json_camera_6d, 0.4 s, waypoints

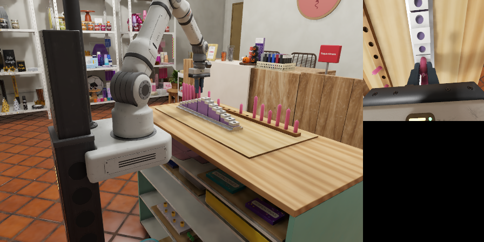R 94 -164 1364, 0 95 31, -85 16 -49, 15. Base. Camera 409, 1 -95 -31
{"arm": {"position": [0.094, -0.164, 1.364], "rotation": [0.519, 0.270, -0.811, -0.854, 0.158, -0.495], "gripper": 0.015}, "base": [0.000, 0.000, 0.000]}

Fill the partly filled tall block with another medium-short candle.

{"arm": {"position": [0.094, -0.160, 1.365], "rotation": [0.521, 0.270, -0.810, -0.853, 0.158, -0.497], "gripper": 0.009}, "base": [0.000, 0.000, 0.000]}
